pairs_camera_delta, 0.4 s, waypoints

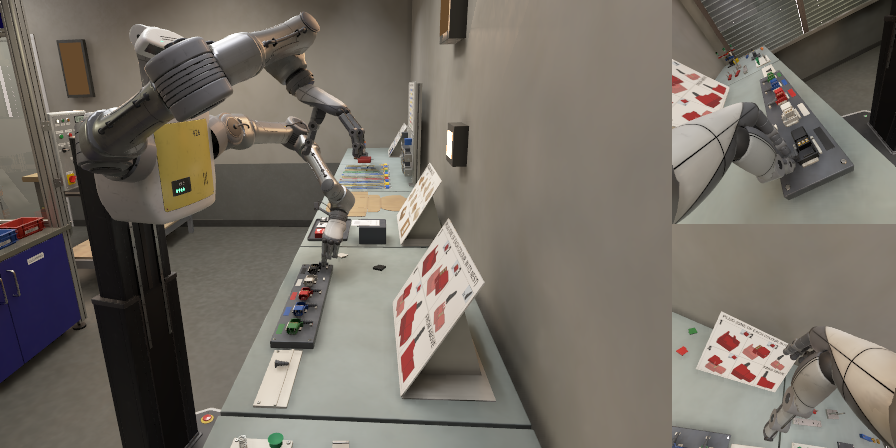R -8 -167 1010, 2 95 30, 95 7 -31, 104, tips 9 -10 133, 25 112 135, 7 113 135, -11 113 131. L -39 129 1531, -18 95 26, 7 -26 96, 0, tips 16 -38 134, 17 -61 136, 7 -47 72, -11 -45 65. Base. Camera 1475, -3 -95 -30

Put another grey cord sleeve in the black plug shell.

R: position x=+0 y=+0 z=+0 rotation rx=+0.0 ry=+0.0 rz=-0.1 | L: position x=+0 y=+7 z=+3 rotation rx=+0.0 ry=+0.0 rz=-0.1 thumb thumb_x=+2 thumb_y=-6 thumb_z=-2 index index_x=+1 index_y=+6 index_z=-2 middle middle_x=+0 middle_y=+0 middle_z=+0 ring ring_x=+0 ring_y=-1 ring_z=-1 | base forward=+0 left=+0 turn_left=+0.0
